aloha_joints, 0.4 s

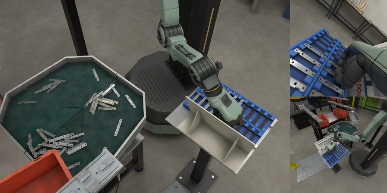R joints -78 17 101 20 -84 -28, 109 579 86, -1 3 -100, -36 93 4, 0, tips 23 42 128, 25 69 131, 8 53 82, -13 50 73. Torso joints 452. Base. Camera 620 923 1010, -26 -52 -81, -89 45 -1
[-1.370, 0.296, 1.771, 0.348, -1.472, -0.493, 0.00, 0.023, 0.042, 0.128, 0.025, 0.069, 0.131, 0.008, 0.053, 0.082, -0.013, 0.050, 0.073, 0.452, 0.000, 0.000, 0.000]

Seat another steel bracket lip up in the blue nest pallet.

[-1.370, 0.295, 1.769, 0.348, -1.470, -0.494, 0.07, 0.022, 0.035, 0.128, 0.025, 0.072, 0.131, 0.008, 0.053, 0.083, -0.013, 0.050, 0.073, 0.452, 0.000, 0.000, 0.000]
